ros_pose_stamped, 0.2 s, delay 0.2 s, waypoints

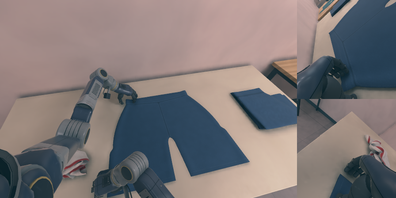R 157 170 815, 0 0 -100, -34 94 0, 54, tips 15 12 124, 21 81 125, 4 81 125, -12 82 122, -27 84 109. L 608 207 816, 0 -1 -100, -33 94 -1, 53, tips 15 -12 125, 21 -81 125, 4 -81 125, -12 -82 122, -27 -84 109. Base. Head 8 50. Camera 108 12 1464, 64 9 -77, 14 -99 0
right_pose: {position: {x: 0.1574, y: 0.1704, z: 0.8154}, orientation: {x: 0.170, y: -0.985, z: 0.001, w: 0.002}}
right_gripper: {position: 0.0545}
right_thumb: {thumb_x: 0.0148, thumb_y: 0.0119, thumb_z: 0.1241}
right_index: {index_x: 0.0210, index_y: 0.0815, index_z: 0.1253}
right_middle: {middle_x: 0.0041, middle_y: 0.0814, middle_z: 0.1254}
right_ring: {ring_x: -0.0124, ring_y: 0.0824, ring_z: 0.1217}
right_little: {little_x: -0.0273, little_y: 0.0839, little_z: 0.1092}
left_pose: {position: {x: 0.6080, y: 0.2066, z: 0.8162}, orientation: {x: -0.168, y: 0.986, z: -0.004, w: 0.000}}
left_gripper: {position: 0.0534}
left_thumb: {thumb_x: 0.0151, thumb_y: -0.0124, thumb_z: 0.1246}
left_index: {index_x: 0.0210, index_y: -0.0806, index_z: 0.1253}
left_middle: {middle_x: 0.0043, middle_y: -0.0809, middle_z: 0.1249}
left_ring: {ring_x: -0.0124, ring_y: -0.0822, ring_z: 0.1216}
left_little: {little_x: -0.0273, little_y: -0.0840, little_z: 0.1090}
base: {forward: 0.0000, left: 0.0000, turn_left: 0.000}
head: {pan: 0.138, tilt: 0.871}

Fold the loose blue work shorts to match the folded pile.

right_pose: {position: {x: 0.1599, y: 0.1648, z: 0.8141}, orientation: {x: 0.166, y: -0.986, z: 0.001, w: 0.002}}
right_gripper: {position: 0.0396}
right_thumb: {thumb_x: 0.0148, thumb_y: 0.0191, thumb_z: 0.1241}
right_index: {index_x: 0.0209, index_y: 0.0727, index_z: 0.1253}
right_middle: {middle_x: 0.0041, middle_y: 0.0726, middle_z: 0.1253}
right_ring: {ring_x: -0.0124, ring_y: 0.0736, ring_z: 0.1217}
right_little: {little_x: -0.0273, little_y: 0.0749, little_z: 0.1092}
left_pose: {position: {x: 0.6092, y: 0.2017, z: 0.8134}, orientation: {x: -0.170, y: 0.985, z: -0.001, w: -0.001}}
left_gripper: {position: 0.0397}
left_thumb: {thumb_x: 0.0152, thumb_y: -0.0198, thumb_z: 0.1246}
left_index: {index_x: 0.0211, index_y: -0.0728, index_z: 0.1253}
left_middle: {middle_x: 0.0043, middle_y: -0.0742, middle_z: 0.1254}
left_ring: {ring_x: -0.0123, ring_y: -0.0735, ring_z: 0.1217}
left_little: {little_x: -0.0274, little_y: -0.0732, little_z: 0.1090}
base: {forward: 0.0002, left: -0.0003, turn_left: 0.000}
head: {pan: 0.127, tilt: 0.870}
